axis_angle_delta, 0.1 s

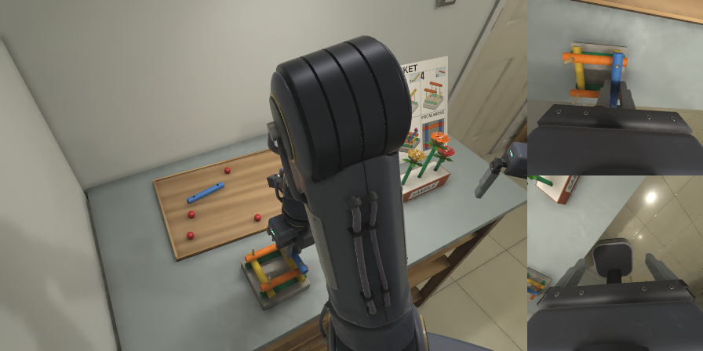R 441 -58 1049, 0 0 -100, 0 -100 0, 110. L 271 348 915, 0 0 -100, 69 -73 0, 15. Base. Camera -128 320 1557, 67 17 -72, 28 -96 4

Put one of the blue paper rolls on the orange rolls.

right position: 0.0 0.0 0.0
left position: 0.0 0.0 -0.8; rotation: 0.51 -0.82 0.27 0.1; gripper: 1.1
base: 0.0 0.0 0.0
